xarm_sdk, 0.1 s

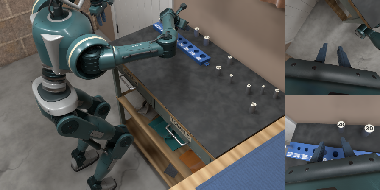R 666 -22 888, 67 23 -70, 32 -95 -1, 46. L 350 335 866, 10 0 -100, -86 -51 -8, 30. Base. Camera -279 -1203 1884, 34 62 -71, 84 -54 -6
right.set_servo_cartesian([666.3, -22.4, 887.5, -179.4, -45.2, 18.1])
right.set_gripper_position(359)
left.set_servo_cartesian([349.7, 335.2, 865.6, -175.3, -2.9, -59.4])
left.set_gripper_position(232)
base.move(0.0, 0.0, 0.0)

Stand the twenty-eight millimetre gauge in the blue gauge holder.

right.set_servo_cartesian([687.8, -37.4, 883.6, -179.8, -44.8, 17.4])
left.set_servo_cartesian([349.6, 335.3, 865.6, -175.3, -2.9, -59.4])
base.move(0.1, 0.0, 0.0)
